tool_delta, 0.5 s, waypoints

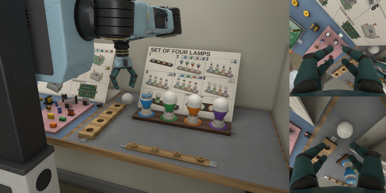R -94 366 1047, 4 99 -12, 94 0 35, 58, tips 19 -37 131, 19 37 131, -19 37 131, -19 -37 131. L -324 267 1047, 0 100 1, 91 0 42, 19, tips 19 18 131, 19 -18 131, -19 -18 131, -19 18 131. Base. Camera 469, 0 38 93, 100 -1 0

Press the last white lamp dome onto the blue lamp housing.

R534524519500502500499t500499500i500501500m500500500r500500500 L500500500500500500499i500500500m500500499r500500500 B501501500
